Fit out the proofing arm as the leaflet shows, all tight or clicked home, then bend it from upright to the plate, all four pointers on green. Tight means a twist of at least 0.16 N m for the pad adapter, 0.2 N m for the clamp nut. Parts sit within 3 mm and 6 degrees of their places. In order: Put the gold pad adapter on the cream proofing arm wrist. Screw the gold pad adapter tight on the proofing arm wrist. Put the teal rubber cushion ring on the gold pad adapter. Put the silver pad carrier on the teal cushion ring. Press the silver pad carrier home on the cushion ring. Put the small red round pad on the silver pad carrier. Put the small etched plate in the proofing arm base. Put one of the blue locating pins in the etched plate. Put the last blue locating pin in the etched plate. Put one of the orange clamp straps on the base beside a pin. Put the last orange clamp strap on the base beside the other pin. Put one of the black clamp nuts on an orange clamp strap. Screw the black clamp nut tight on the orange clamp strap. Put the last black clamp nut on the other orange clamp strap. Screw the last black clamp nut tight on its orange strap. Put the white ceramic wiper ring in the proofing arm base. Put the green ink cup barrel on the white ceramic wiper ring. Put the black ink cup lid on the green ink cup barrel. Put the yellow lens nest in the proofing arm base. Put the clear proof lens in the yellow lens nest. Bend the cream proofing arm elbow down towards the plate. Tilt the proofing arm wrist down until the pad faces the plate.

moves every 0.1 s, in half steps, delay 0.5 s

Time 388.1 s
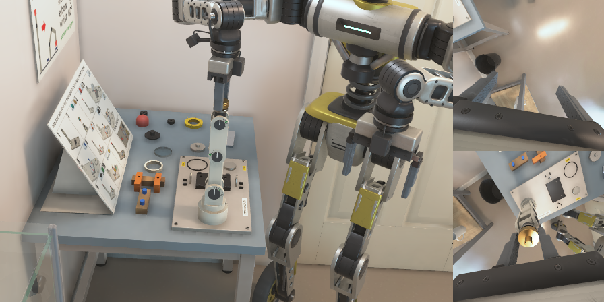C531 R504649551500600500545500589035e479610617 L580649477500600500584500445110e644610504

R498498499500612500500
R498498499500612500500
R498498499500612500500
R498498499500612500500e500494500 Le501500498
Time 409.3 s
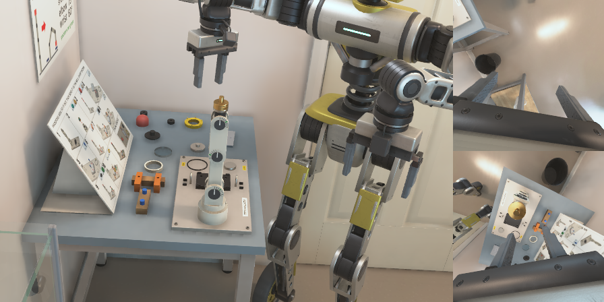C531 R493638558495600499418495443050e478598625 L580649477500600500584500445110e644612504

R475512516498510503500e510452531
R476510518498512503500e515438534
R475510520499512502500e517442531
R470514524499512502500e516456525
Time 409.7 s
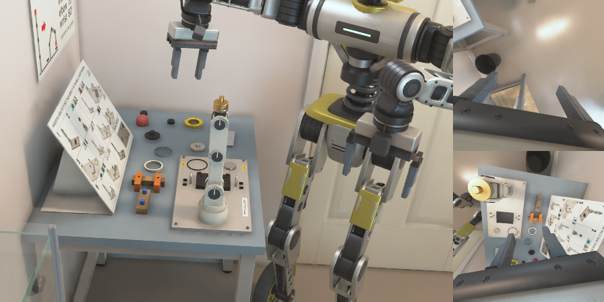C531 R479640568487599499406488469050e476601639 L580649477500600500584500445110e644612504

R456532539498510503500e502508540
R446548557499506502500e491558559
R464544567502490497500
R488530569504474493500
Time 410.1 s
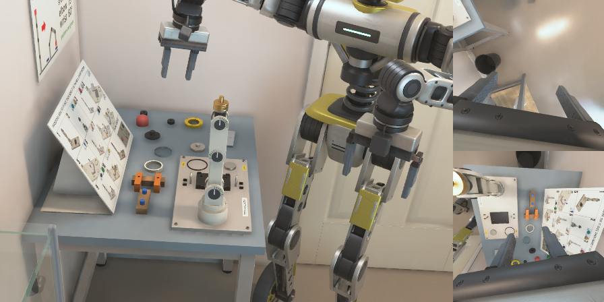C531 R474642572485599499404485476050e478593644 L580649477500600500584500445110e644612504

R495520576505476496500
R485522586
R466524587499510502500
R452522579496526507500
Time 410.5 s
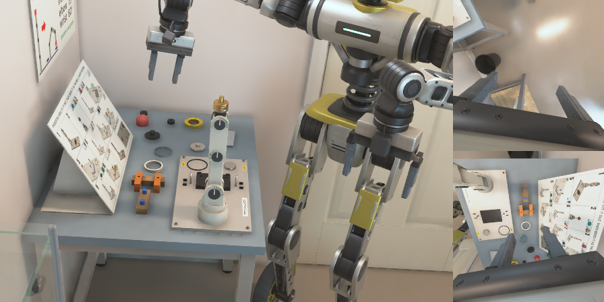C531 R464650584485599499403485479050e479597656 L579649477500600500584500445110e644612504

R448520569495534509500
R450520563493538508500
R451520562492538509500
R451520562492538509500e528542535
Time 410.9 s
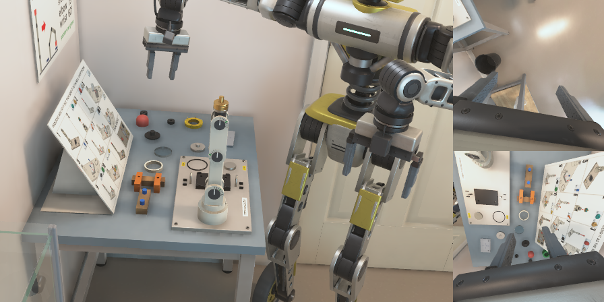C531 R462655599487599499406487469050e481605668 L580649477500600500584500445110e644612504

R451520562492536509500
R450518559492536509500
R451518562491536508500
R451518562490536510500
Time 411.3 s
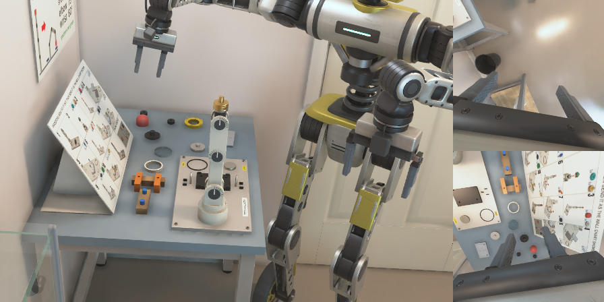C531 R450660616480598498402480499050e489617683 L580649477500600500584500445110e644612504

R449520561488536509500
R450520559488536509500e522526515
R452518560488534509500e519528511
R451518562488534509500e517522510
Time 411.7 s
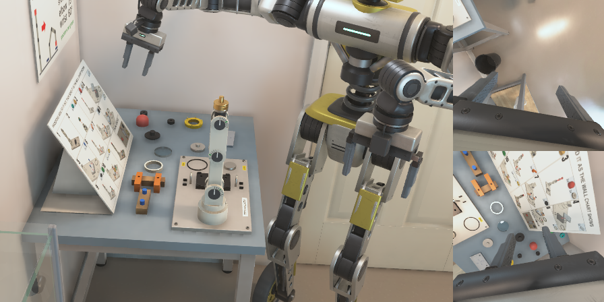C531 R439664629473596498407475527050e495624688 L580649477500600500584500445110e644612504

R451518562485534510500e516516509
R451518562485534510500e513516505
R451518562485534510500e508514502
R450520559486534508500e504516498
